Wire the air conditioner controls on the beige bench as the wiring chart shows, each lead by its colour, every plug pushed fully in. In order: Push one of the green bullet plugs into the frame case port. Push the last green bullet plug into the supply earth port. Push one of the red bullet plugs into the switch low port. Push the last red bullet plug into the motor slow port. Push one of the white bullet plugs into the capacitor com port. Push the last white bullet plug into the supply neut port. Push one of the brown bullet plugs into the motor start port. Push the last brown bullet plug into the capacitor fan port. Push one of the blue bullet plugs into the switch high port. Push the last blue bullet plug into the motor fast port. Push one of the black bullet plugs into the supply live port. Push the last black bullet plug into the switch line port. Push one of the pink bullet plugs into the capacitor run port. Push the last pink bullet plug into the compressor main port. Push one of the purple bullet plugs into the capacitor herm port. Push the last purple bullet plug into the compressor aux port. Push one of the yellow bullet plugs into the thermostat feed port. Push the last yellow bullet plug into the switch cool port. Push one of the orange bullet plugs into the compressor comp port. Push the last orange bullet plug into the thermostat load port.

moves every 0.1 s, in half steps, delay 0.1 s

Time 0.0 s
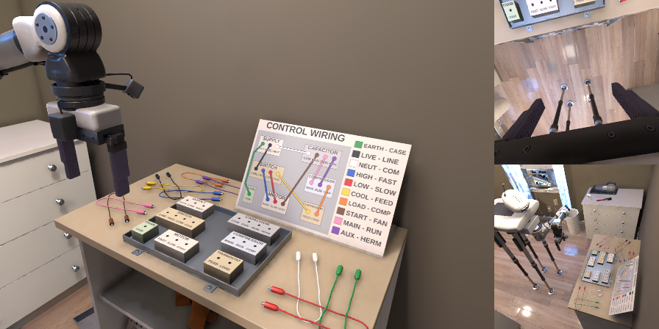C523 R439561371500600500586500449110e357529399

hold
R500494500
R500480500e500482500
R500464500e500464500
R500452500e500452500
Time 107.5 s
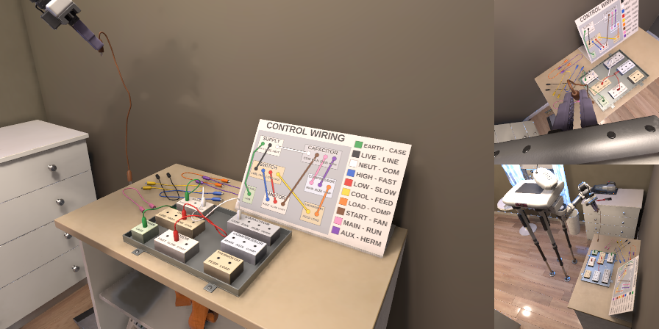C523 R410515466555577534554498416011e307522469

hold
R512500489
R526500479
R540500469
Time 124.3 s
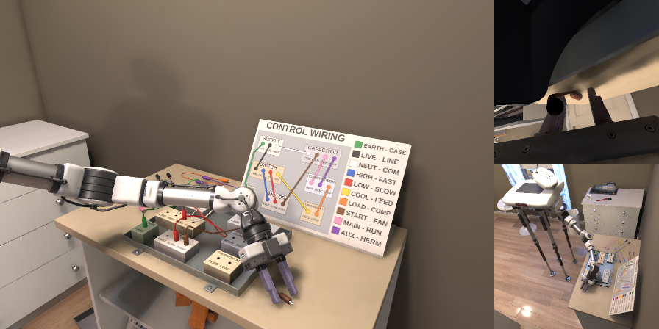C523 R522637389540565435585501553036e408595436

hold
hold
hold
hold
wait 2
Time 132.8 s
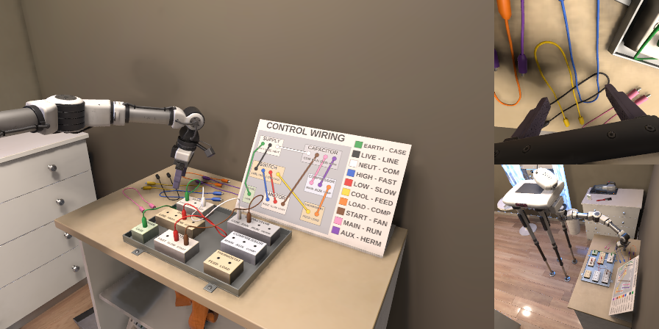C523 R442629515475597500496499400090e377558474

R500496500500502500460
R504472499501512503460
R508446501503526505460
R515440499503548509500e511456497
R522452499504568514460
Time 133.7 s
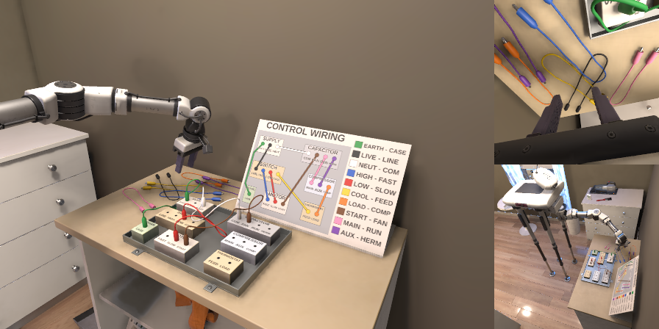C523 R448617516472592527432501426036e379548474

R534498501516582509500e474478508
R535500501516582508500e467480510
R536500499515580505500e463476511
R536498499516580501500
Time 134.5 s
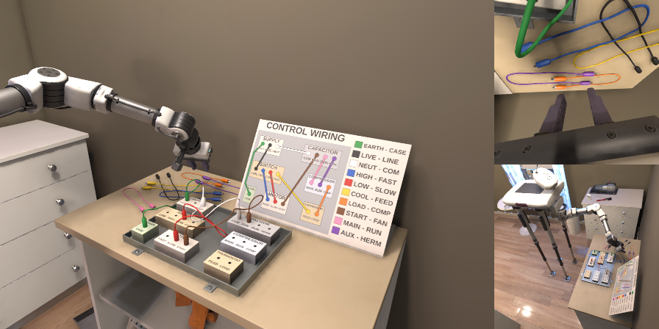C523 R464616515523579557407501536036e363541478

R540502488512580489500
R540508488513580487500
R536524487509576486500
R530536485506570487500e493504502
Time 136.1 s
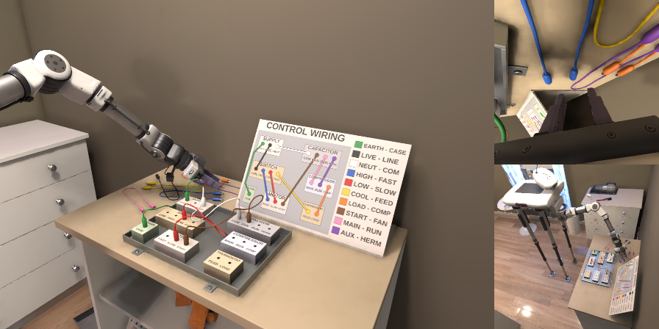C523 R477631510577563510486502599036e372534475

R498540499499508502500e497542509
R500522500e494526506
hold
hold
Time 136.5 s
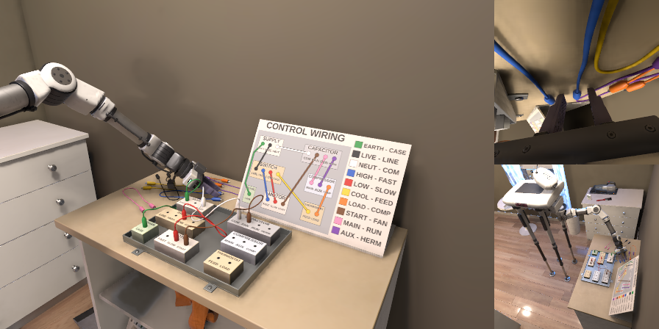C523 R476638510577564505492502600036e372540476

R500500500500500500464
hold
hold
hold
hold
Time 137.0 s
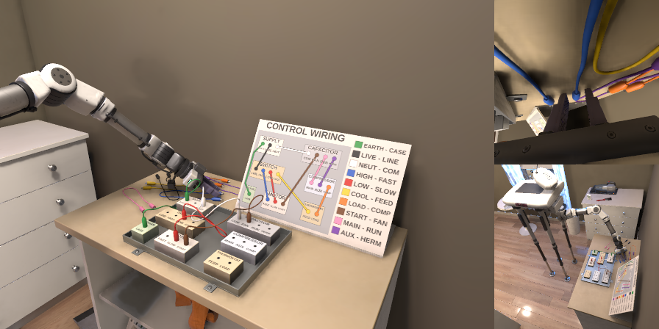C523 R476638510577564505492502600014e372540476

hold
hold
hold
R500486500
R500470500499496502500e494478500
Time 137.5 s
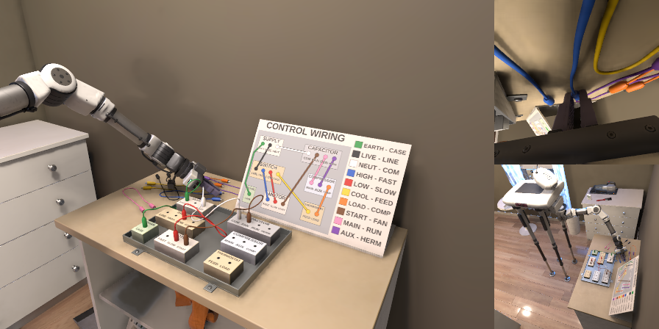C523 R476638510577564505492502600011e372540476

R499462502499482508500e494458494
R499462504498468512500e507446485
R499460504498466512500
R497460503498468512500
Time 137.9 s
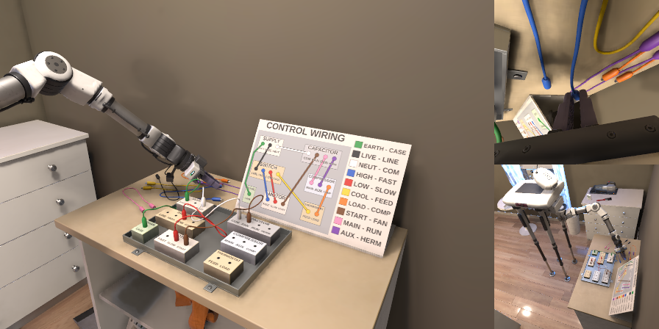C523 R476629511570569517474502597011e372529473

R497458503496468511500
R497460503494462513500e527446469
R496460505491454516500e512468483
R493462502487448519500e502486494
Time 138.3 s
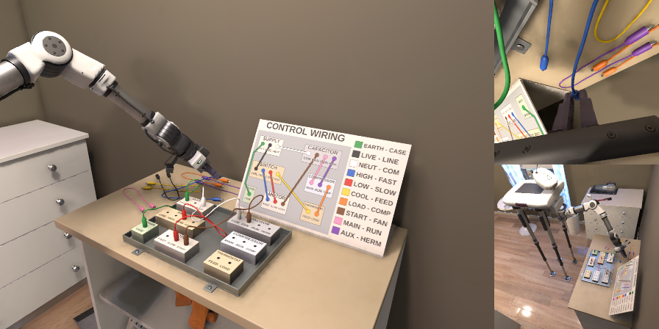C523 R476621512557576532449502586011e377518468

R494458500485438520500e499506502
R492454499480428521500e506526508
R490450499475420519500e516542509
R491450497472420516500e527556509
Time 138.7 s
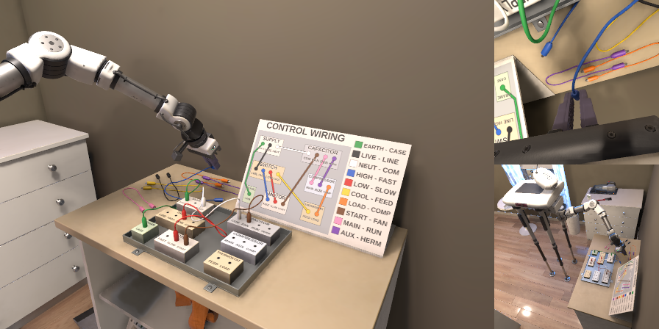C523 R474611511526588540414502551011e378522469

R493450496471420511500e539552498
R493450496470418507500e552534483
R496448492470418503500e557520475
R499446491469420498500e556516472
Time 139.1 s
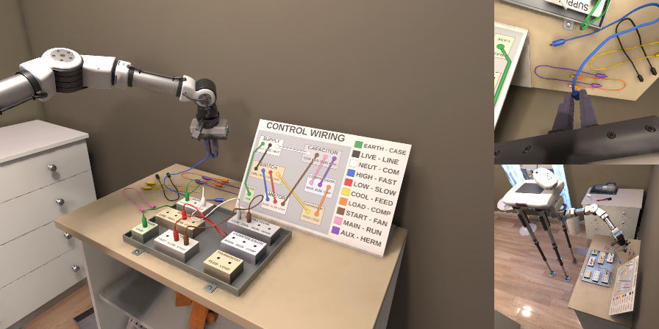C523 R473600510501596526400502495011e387530467

R501448490470420494500e549514472
R503448491472420491500
R505446491473420485500
R507446492475420481500
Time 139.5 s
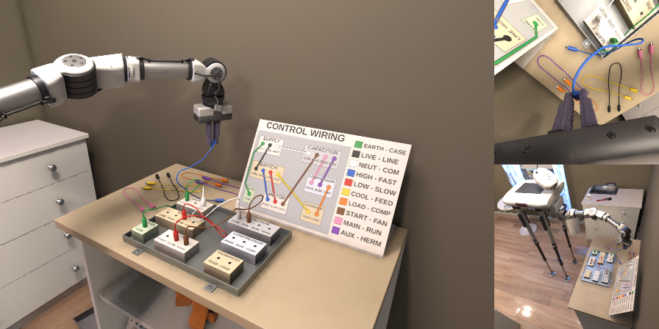C523 R473590509497600506416501446011e394532463

R508446494478422478500
R511446497481422475500e456470519
R511444497486420472500e434454529
R511442499491420470500e423446529
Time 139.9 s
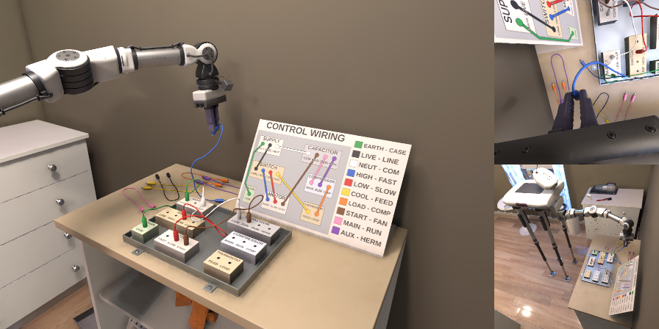C523 R475579508514599493459500409011e391530464

R510442501494420468500e416450525
R509444503498420468500e420462524
R511442506502420469500e425480522
R510438508506422468500e439490518
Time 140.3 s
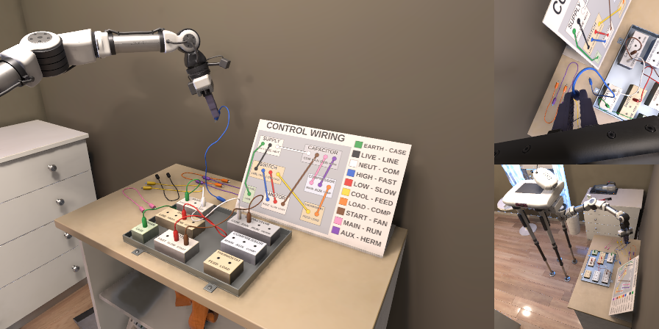C523 R477567508536593505515500401011e374520469

R508428509511424472500e460488508
R508420507514428475500e482486498
R507412504513438479500e503482491
R505410504514448484500e519484487
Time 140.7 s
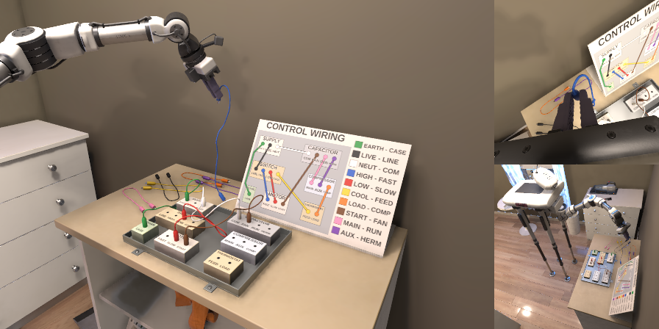C523 R479551509543583534563499423011e366517471

R506402502512458489500e535490484
R508396501509466492500e546496482
R507402498506478496500e551500481
R507414498505488497500e547500480
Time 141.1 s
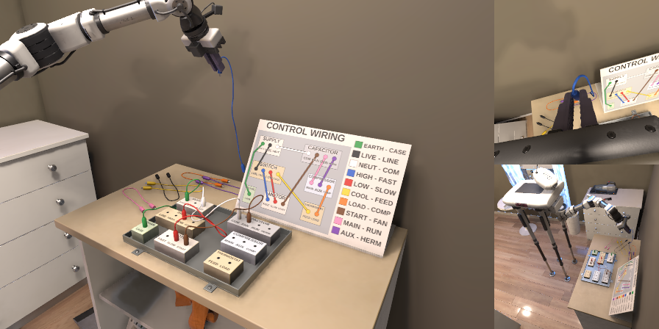C523 R480530510537577551582498443011e372515468

R505430497e542496480
R505442497502498501500e534496480
R503456497
R503470499
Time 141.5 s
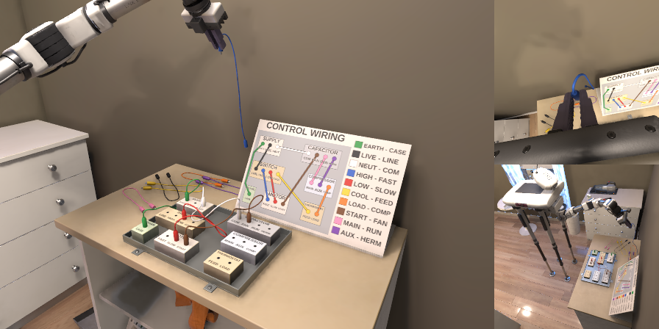C523 R481515509536577554584498446011e382513463

R503482499
hold
R500500500
hold
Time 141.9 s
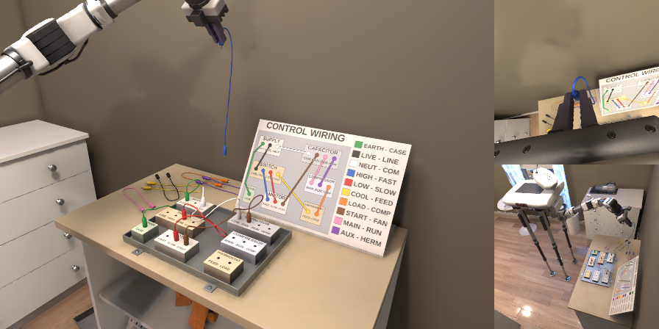C523 R481513509536576554584499446011e383512462

hold
hold
hold
hold
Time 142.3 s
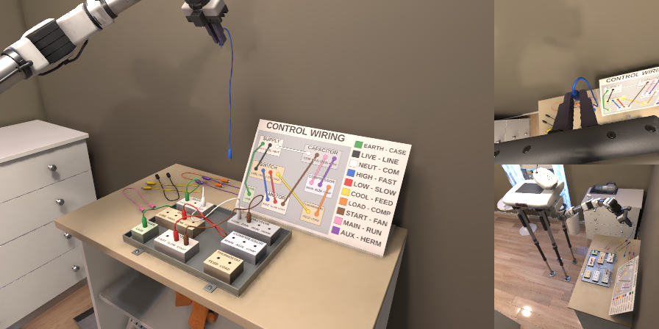C523 R481513509536576554584499446011e383512462

hold
hold
hold
hold
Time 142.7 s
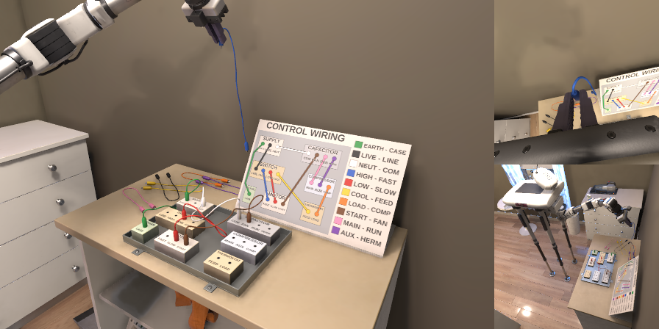C523 R481513509536576554584499446011e383512462

hold
hold
hold
hold
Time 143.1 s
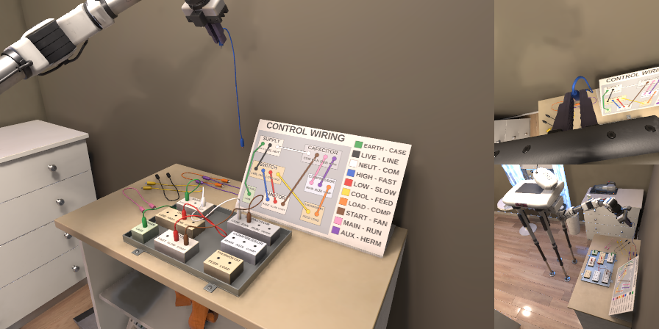C523 R481513509536576554584499446011e383512462

hold
hold
hold
hold
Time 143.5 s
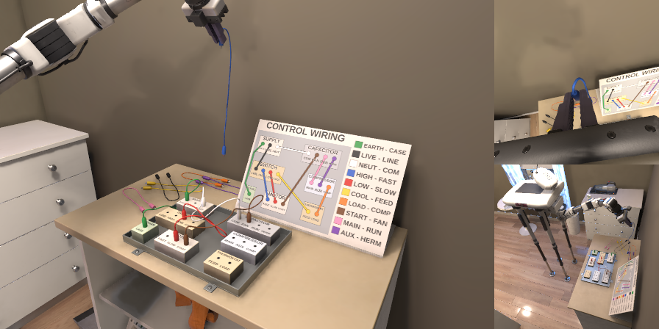C523 R481513509536576554584499446011e383512462

hold
hold
hold
hold
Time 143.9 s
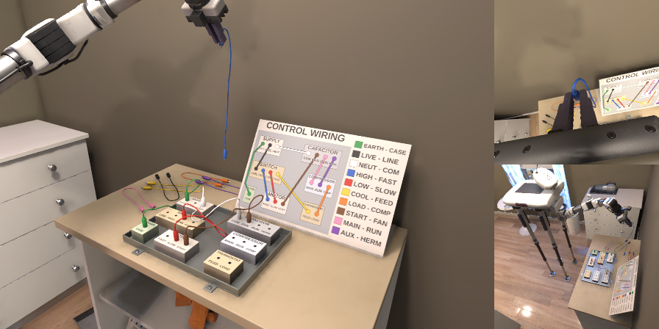C523 R481513509536576554584499446011e383512462

hold
hold
hold
hold
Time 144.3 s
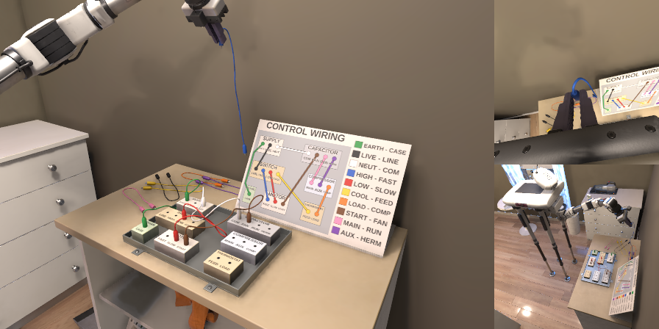C523 R481513509536576554584499446011e383512462

hold
hold
hold
hold
